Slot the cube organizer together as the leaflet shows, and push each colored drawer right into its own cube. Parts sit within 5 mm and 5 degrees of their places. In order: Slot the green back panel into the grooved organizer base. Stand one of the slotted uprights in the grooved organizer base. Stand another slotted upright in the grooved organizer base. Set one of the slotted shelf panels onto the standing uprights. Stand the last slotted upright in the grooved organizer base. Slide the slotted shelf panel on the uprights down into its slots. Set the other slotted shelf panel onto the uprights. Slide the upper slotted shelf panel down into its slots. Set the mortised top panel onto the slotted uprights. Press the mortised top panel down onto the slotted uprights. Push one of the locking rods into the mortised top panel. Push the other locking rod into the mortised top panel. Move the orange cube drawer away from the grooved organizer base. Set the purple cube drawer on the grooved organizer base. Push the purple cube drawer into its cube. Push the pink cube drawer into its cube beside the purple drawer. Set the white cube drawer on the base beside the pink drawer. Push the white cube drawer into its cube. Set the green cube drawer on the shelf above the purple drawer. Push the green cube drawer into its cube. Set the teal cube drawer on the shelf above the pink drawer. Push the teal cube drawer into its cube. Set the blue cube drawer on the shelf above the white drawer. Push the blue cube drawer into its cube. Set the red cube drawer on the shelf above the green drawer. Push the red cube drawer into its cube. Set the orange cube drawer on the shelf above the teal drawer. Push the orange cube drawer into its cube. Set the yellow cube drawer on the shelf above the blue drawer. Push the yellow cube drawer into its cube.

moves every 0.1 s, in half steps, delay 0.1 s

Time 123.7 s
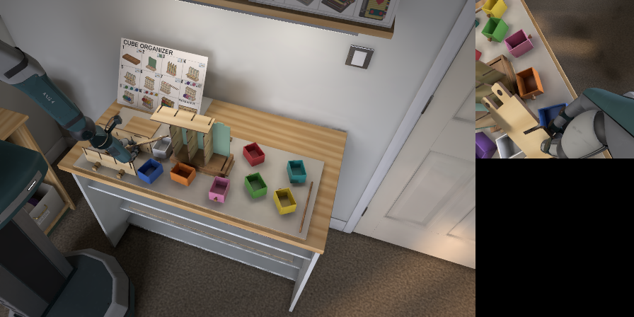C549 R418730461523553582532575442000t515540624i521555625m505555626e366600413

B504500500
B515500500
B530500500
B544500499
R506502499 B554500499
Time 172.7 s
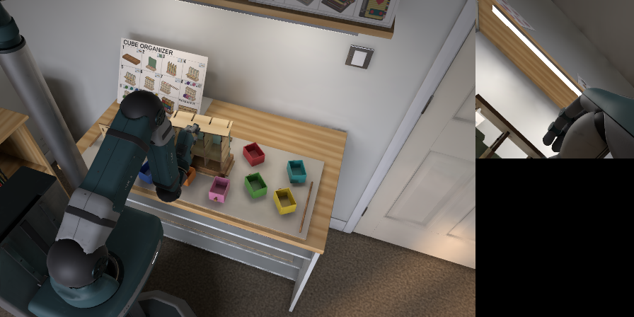C549 R473710462534531589512405529014t513513625i520542617m505541613e453632399

Rt500499500i500498498m500498497
Rm500499497
Ri500499498
R498498499i500499498m500499497
Ri500499498m500499497
Ri500498498
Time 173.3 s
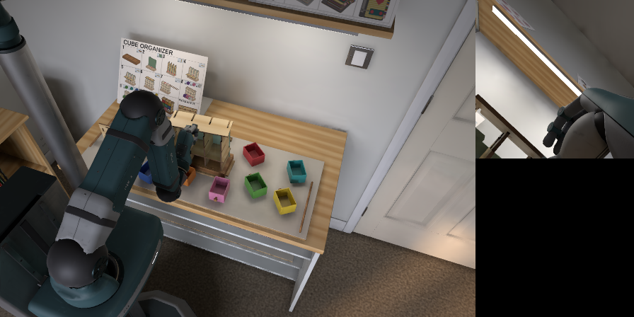C549 R473710462534531589512405529011t513512625i520539613m505538607e453632399

Ri500498498m501499497
Ri500498498
Rt500499500i500499498m500499498
R502498507i500499498m500500499
R506498525501500498500i500499498
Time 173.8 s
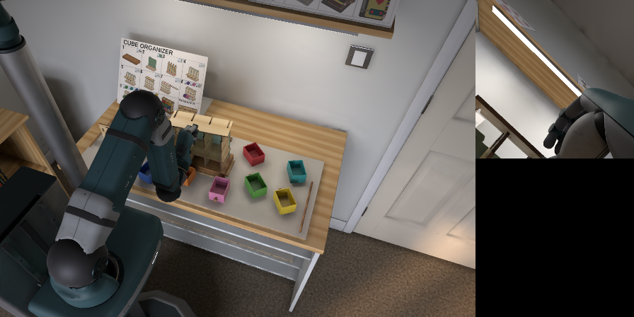C549 R473710463534531589512405529010t513512625i520536610m505536603e453632399

R509500537500500497500i500499498
R509500537i500499498
R508500532i500499498
R506500528i500499498
R506502525i500499498
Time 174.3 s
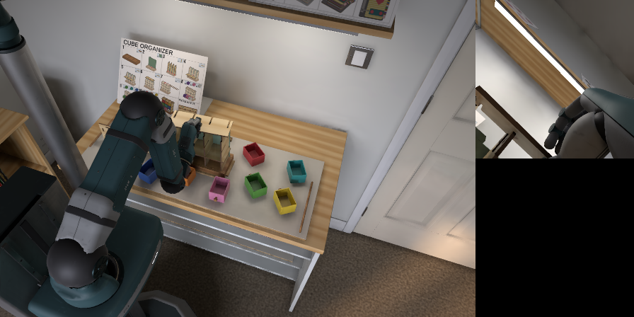C549 R475710472534531589511405529010t513511625i520535607m506537603e452634400

R504502521500500500500
R502504514
Rt500501500
R500500500i499500499
hold
Rt500502500i499499498
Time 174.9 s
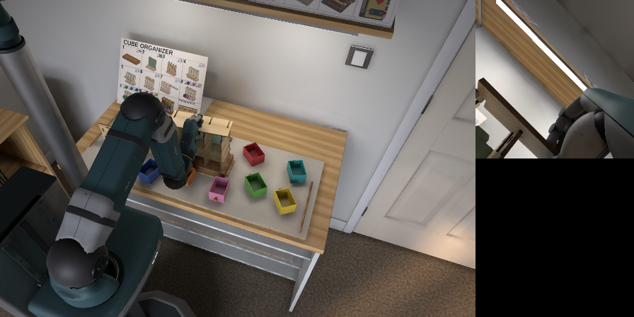C549 R476711475533531589511405529009t513512625i519535605m506537603e452635401

Ri500498498
Rt502512500
Rt500508501i500497498
Rt501515499i500497499
Rt502517497
R500500500500500500500t501516497
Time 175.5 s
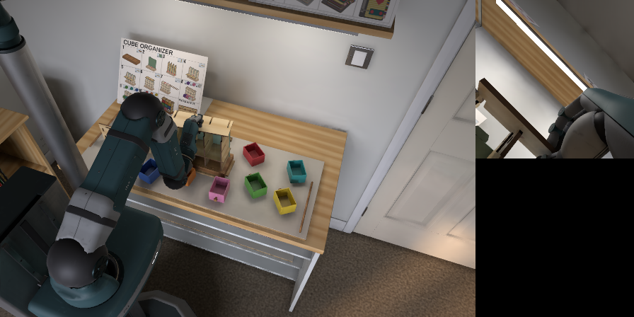C549 R476711475533531589511405529002t513519626i520535606m506537603e452635401

Ri500495496
hold
Ri500495496
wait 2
R498494499
R496486492
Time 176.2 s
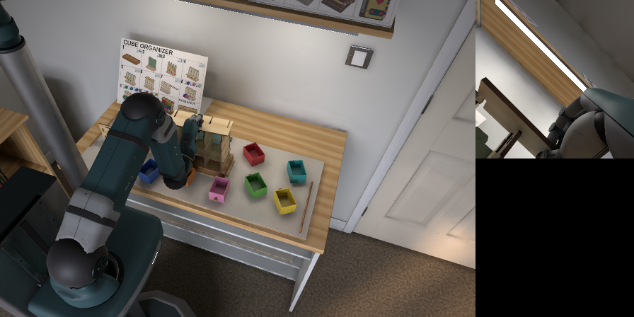C549 R476711475533531589511405529000t514523625i520536606m506537603e452634400

R492484478
R489486469m500499499
R493492477m500498499
R497496490m499497499
Rm499496498
